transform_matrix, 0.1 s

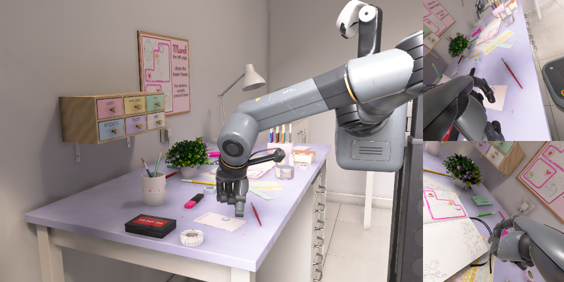R 476 -449 104, 9 4 -100, 92 37 10, 0, tips 35 77 95, 29 110 121, 6 40 65, -13 38 59. L 354 370 61, -1 4 -100, -44 90 4, 20, tips 18 -21 107, 26 -72 109, 6 -44 74, -13 -40 67. Base. Camera 156 1147 376, 31 -94 -17, -95 -31 -2
right matrix: -0.373 0.924 0.087 0.476 0.928 0.371 0.039 -0.449 0.004 0.095 -0.995 0.104; gripper: 0.000; thumb: 0.035 0.077 0.095; index: 0.029 0.110 0.121; middle: 0.006 0.040 0.065; ring: -0.013 0.038 0.059
left matrix: -0.897 -0.443 -0.013 0.354 -0.443 0.896 0.042 0.370 -0.007 0.043 -0.999 0.061; gripper: 0.020; thumb: 0.018 -0.021 0.107; index: 0.026 -0.072 0.109; middle: 0.006 -0.044 0.074; ring: -0.013 -0.040 0.067
base: 0.000 0.000 0.000

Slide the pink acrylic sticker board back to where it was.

right matrix: -0.373 0.924 0.086 0.477 0.928 0.371 0.038 -0.449 0.004 0.094 -0.996 0.103; index: 0.030 0.109 0.121
left matrix: -0.890 -0.456 -0.019 0.350 -0.456 0.889 0.037 0.374 0.000 0.041 -0.999 0.060; index: 0.026 -0.072 0.110
